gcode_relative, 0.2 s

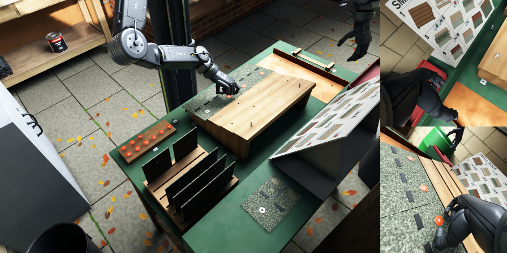R 375 -96 906, 18 0 -98, 85 50 16, 21, tips 13 16 90, 14 63 91, 5 36 61, -8 34 54, -18 33 49. L 616 280 1036, -34 0 -94, -88 34 32, 60, tips 12 -3 105, 18 -75 105, 3 -76 105, -10 -76 102, -23 -76 91. Base. Camera 892 -677 1625, -53 38 -76, 65 75 -8

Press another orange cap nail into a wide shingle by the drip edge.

T1 G91 G1 X-10.0 Y-28.8 Z7.8 A0.7 B1.0 C-5.4 S14.4
T1 M100 (thumb) -0.6 1.3 -0.4
T1 M100 (index) 0.0 -2.7 -0.5
T1 M100 (little) -0.1 -0.5 1.1
T2 G91 G1 X0.0 Y0.0 Z0.0 A0.0 B0.0 C0.0 S60.0
